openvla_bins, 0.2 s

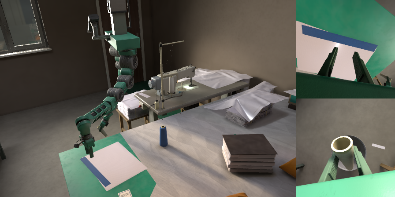R -511 339 2371, -45 76 46, 20 -42 88, 40. L -378 371 1443, 6 91 41, -65 -28 70, 44. Base. Camera 1727, -6 -91 -41

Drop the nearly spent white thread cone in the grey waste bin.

129 154 140 128 128 129 83 128 128 128 128 128 128 107 128 128 128
